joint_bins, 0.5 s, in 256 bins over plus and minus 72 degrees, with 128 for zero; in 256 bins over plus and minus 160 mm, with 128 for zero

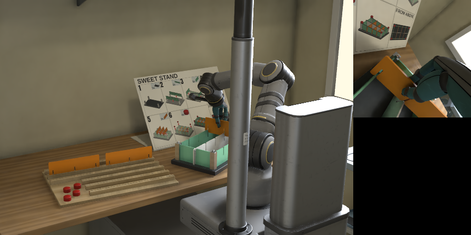R joints -113 -47 -109 96 -87 71 94, 517 -217 959, -1 -2 -100, 39 -92 2, 0, tips 13 32 104, 17 43 106, 3 44 106. Torso joints 529. Base. Camera -1020 942 1597, 81 -50 -30, -53 -85 0

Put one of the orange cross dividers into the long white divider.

128 127 127 129 127 127 129 0 128 128 128 128 128 128 128 128 128 128 128 128 128
